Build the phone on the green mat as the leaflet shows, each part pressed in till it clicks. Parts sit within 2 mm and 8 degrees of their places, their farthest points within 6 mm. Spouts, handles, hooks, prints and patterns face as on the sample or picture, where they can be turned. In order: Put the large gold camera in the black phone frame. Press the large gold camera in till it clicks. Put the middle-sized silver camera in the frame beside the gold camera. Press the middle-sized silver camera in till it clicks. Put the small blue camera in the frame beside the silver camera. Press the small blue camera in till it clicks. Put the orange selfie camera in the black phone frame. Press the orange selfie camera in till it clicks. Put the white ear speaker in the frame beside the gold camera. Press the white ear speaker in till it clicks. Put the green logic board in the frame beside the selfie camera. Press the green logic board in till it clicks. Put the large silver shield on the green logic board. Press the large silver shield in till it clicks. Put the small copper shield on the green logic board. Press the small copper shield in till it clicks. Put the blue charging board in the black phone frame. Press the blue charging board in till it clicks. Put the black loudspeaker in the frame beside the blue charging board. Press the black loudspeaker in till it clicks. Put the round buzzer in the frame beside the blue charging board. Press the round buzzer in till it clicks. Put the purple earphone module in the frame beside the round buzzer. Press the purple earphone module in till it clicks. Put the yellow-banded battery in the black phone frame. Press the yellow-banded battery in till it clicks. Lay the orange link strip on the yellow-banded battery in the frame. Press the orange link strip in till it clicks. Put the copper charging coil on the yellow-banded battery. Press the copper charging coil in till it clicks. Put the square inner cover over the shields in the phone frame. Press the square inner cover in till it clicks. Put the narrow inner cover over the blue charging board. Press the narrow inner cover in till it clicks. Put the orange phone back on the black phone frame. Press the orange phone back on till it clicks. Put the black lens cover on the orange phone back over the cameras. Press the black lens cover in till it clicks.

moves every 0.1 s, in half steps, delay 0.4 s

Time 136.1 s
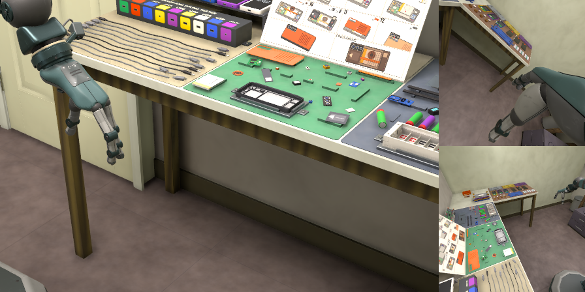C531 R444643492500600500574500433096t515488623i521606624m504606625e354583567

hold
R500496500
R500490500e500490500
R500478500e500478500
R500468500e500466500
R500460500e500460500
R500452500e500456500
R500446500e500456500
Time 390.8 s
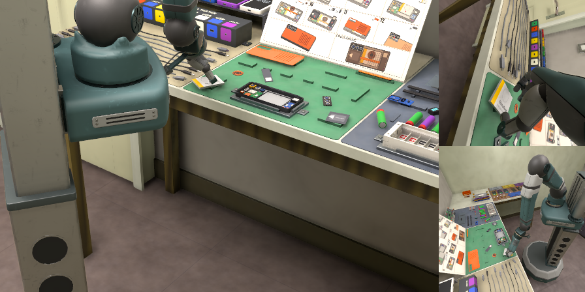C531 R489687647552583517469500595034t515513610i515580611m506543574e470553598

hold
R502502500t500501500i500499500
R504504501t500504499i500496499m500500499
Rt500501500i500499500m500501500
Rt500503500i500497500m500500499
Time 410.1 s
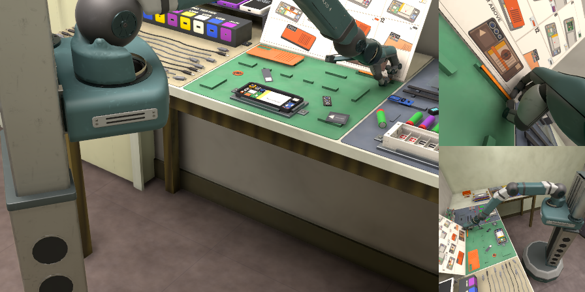C531 R607691651540591507560468573000t518536606i519557607m506544570e516596583

hold
R502496500i500499500
R502496500
R502494498
R500492498t500501500
R500490500
R500490500
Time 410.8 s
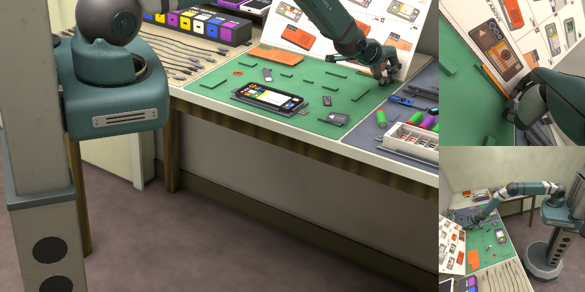C531 R607691651540591507560468573000t518536606i519556607m506544570e516595583

R498490500i500499500
R493484497
R491478495
R493484497i500498499
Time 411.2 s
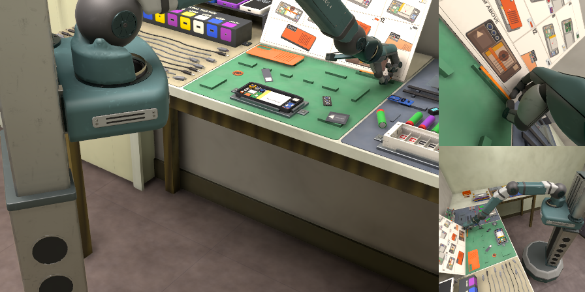C531 R607690651540591507560468573000t518536606i519556608m506543570e516594583

hold
R500500500
hold
R495498497500500502500
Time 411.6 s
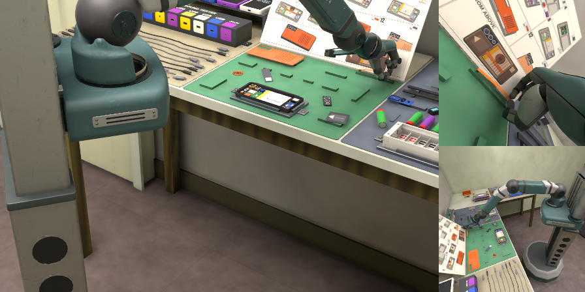C531 R606686651540591508560468573000t518536606i519556608m506543570e516590583

R472498489498504513500
R445498477496506525500
R428500468493508532500
R421504465493510532500
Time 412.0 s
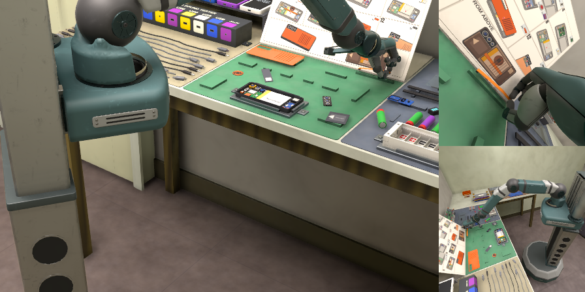C531 R605686651540591507560468573000t518536606i519556608m506543570e516589583

R430520469494508525500
R443534475495504517500
R467534485
R487524496
